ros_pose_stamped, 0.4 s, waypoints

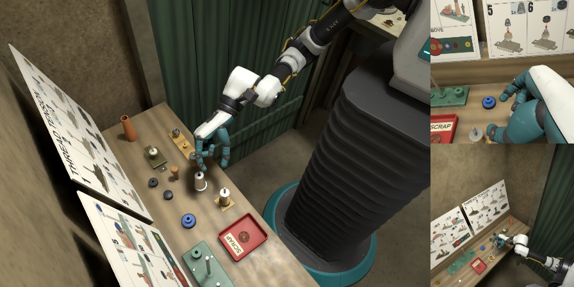R 452 -276 138, 39 54 -75, 87 -49 10, 23, tips 15 21 125, 15 74 126, 7 44 74, -10 40 66, -22 39 59. Base. Camera 727 17 774, -41 -43 -80, -71 71 -1
pose: {position: {x: 0.4520, y: -0.2756, z: 0.1377}, orientation: {x: -0.797, y: -0.488, z: -0.329, w: 0.137}}
gripper: {position: 0.0233}
thumb: {thumb_x: 0.0153, thumb_y: 0.0206, thumb_z: 0.1246}
index: {index_x: 0.0147, index_y: 0.0739, index_z: 0.1257}
middle: {middle_x: 0.0066, middle_y: 0.0438, middle_z: 0.0738}
ring: {ring_x: -0.0097, ring_y: 0.0405, ring_z: 0.0657}
little: {little_x: -0.0216, little_y: 0.0390, little_z: 0.0593}
base: {forward: 0.0000, left: 0.0000, turn_left: 0.000}

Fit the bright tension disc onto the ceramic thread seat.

pose: {position: {x: 0.4290, y: -0.3515, z: 0.1339}, orientation: {x: -0.877, y: -0.268, z: -0.391, w: 0.080}}
gripper: {position: 0.0231}
thumb: {thumb_x: 0.0154, thumb_y: 0.0207, thumb_z: 0.1246}
index: {index_x: 0.0147, index_y: 0.0737, index_z: 0.1257}
middle: {middle_x: 0.0066, middle_y: 0.0439, middle_z: 0.0740}
ring: {ring_x: -0.0098, ring_y: 0.0405, ring_z: 0.0653}
little: {little_x: -0.0215, little_y: 0.0390, little_z: 0.0593}
base: {forward: 0.0001, left: -0.0003, turn_left: 0.000}
